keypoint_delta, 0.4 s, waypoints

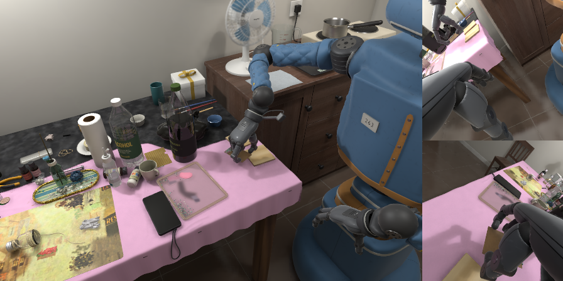R 83 676 753, 3 100 -7, -81 -1 -58, 28, tips 17 17 108, 27 77 109, 6 45 66, -13 41 58. L 330 721 464, 0 100 0, 52 0 -85, 96, tips 17 13 122, 29 -106 123, 6 -107 125, -18 -107 121. Camera 720, -3 62 78, 100 5 0

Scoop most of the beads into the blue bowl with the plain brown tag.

R522496580488499494515500508t500503499i499495499m500500500r500500500 L500500500
